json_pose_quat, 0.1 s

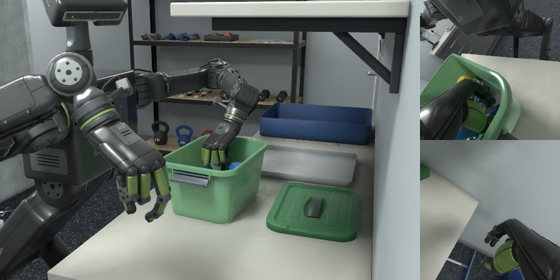R 393 -375 196, -1 0 -100, 100 -10 -1, 24, tips 15 27 124, 23 66 126, 6 66 125, -10 40 66, -22 39 59. L 323 178 61, 8 5 -100, 52 85 8, 19, tips 15 -30 124, 24 -64 125, 6 -64 125, -10 -40 63, -21 -39 58. Base. Camera 711 -925 487, -34 90 -28, 94 35 0
{"right": {"position": [0.393, -0.375, 0.196], "rotation": [0.002, -0.741, -0.671, 0.002], "gripper": 0.024, "thumb": [0.015, 0.027, 0.124], "index": [0.023, 0.066, 0.126], "middle": [0.006, 0.066, 0.125], "ring": [-0.010, 0.040, 0.066], "little": [-0.022, 0.039, 0.059]}, "left": {"position": [0.323, 0.178, 0.061], "rotation": [0.033, 0.270, 0.962, 0.034], "gripper": 0.019, "thumb": [0.015, -0.030, 0.124], "index": [0.024, -0.064, 0.125], "middle": [0.006, -0.064, 0.125], "ring": [-0.010, -0.040, 0.063], "little": [-0.021, -0.039, 0.058]}, "base": [0.000, 0.000, 0.000]}

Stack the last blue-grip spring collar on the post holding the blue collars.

{"right": {"gripper": 0.025, "middle": [0.006, 0.067, 0.125], "ring": [-0.010, 0.040, 0.067], "little": [-0.021, 0.039, 0.059]}, "left": {"position": [0.322, 0.178, 0.103], "index": [0.024, -0.064, 0.126], "ring": [-0.010, -0.041, 0.064], "little": [-0.021, -0.039, 0.059]}}
